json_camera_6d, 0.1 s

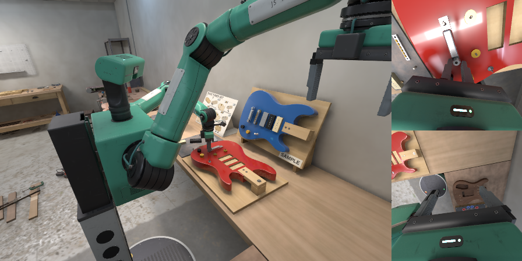R 278 -56 354, 6 91 41, 49 33 -81, 110. L 78 105 1115, 6 91 42, 5 42 -91, 22. Base. Camera 655, -6 -91 -41
{"right": {"position": [0.278, -0.056, 0.354], "rotation": [0.869, -0.252, 0.425, 0.490, 0.334, -0.805], "gripper": 0.110}, "left": {"position": [0.078, 0.105, 1.115], "rotation": [0.997, -0.077, 0.023, 0.053, 0.416, -0.908], "gripper": 0.022}, "base": [0.000, 0.000, 0.000]}

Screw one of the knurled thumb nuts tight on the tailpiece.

{"right": {"position": [0.278, -0.057, 0.354], "rotation": [0.869, -0.253, 0.425, 0.490, 0.333, -0.805], "gripper": 0.110}, "left": {"position": [0.078, 0.106, 1.116], "rotation": [0.995, -0.091, 0.045, 0.079, 0.408, -0.910], "gripper": 0.029}, "base": [0.000, 0.000, 0.000]}
